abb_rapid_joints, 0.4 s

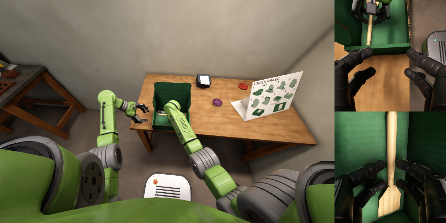R joints -28 -6 58 42 14 -86 52, 573 16 22, 40 1 -92, 91 4 40, 16, tips 18 -15 145, 18 17 146, -18 17 146, -18 -16 145. L joints 21 -28 96 25 81 -122 23, 487 190 125, 13 -61 -78, -99 -1 -16, 50, tips 18 33 147, 18 -33 147, -18 -33 147, -18 33 147. Torso joints 726. Base. Camera 104 7 762, 56 5 -83, 9 -100 0
T_ROB_R: MoveAbsJ [-28.2,-6.3,58.1,41.7,14.0,-85.8,52.1], vmax, fine, tool0;
T_ROB_R: g_MoveTo 15.5;
T_ROB_R: Set_thumb [18.3,-14.7,145.1];
T_ROB_R: Set_index [18.4,16.8,146.4];
T_ROB_R: Set_middle [-18.4,16.5,146.3];
T_ROB_R: Set_ring [-18.4,-15.8,145.3];
T_ROB_L: MoveAbsJ [21.2,-27.5,96.5,25.1,80.8,-122.3,22.9], vmax, fine, tool0;
T_ROB_L: g_MoveTo 50.1;
T_ROB_L: Set_thumb [18.3,32.7,146.9];
T_ROB_L: Set_index [18.4,-33.4,146.7];
T_ROB_L: Set_middle [-18.4,-32.9,146.6];
T_ROB_L: Set_ring [-18.4,33.0,146.6];
Set_torso [726.5];
Set_base [0.0,0.0,0.0];

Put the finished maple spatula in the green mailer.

T_ROB_R: MoveAbsJ [-28.3,-6.2,58.0,41.6,14.0,-85.7,52.1], vmax, fine, tool0;
T_ROB_R: g_MoveTo 32.7;
T_ROB_R: Set_thumb [18.3,-27.2,147.2];
T_ROB_R: Set_index [18.4,21.2,146.4];
T_ROB_R: Set_middle [-18.4,20.3,146.3];
T_ROB_R: Set_ring [-18.4,-20.1,146.0];
T_ROB_L: MoveAbsJ [21.2,-27.4,96.4,25.0,80.8,-122.3,22.9], vmax, fine, tool0;
T_ROB_L: g_MoveTo 49.7;
T_ROB_L: Set_thumb [18.6,33.1,146.3];
T_ROB_L: Set_index [18.4,-34.0,146.7];
T_ROB_L: Set_middle [-18.4,-32.2,147.3];
T_ROB_L: Set_ring [-18.4,32.9,147.3];
Set_base [-0.1,0.0,0.0];
